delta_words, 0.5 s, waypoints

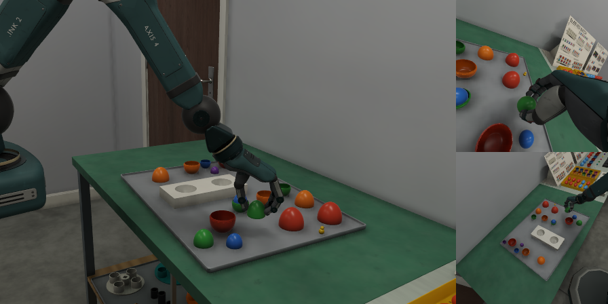R 73 361 828, 3 99 17, 99 0 -15, 32, tips 15 24 124, 24 70 125, 7 71 125. Base. Camera 440, 1 28 96, 100 -3 0

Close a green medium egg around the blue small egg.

R left 28 up 2 away 133 ccw 14 close 14t501510498i499494499m500495499
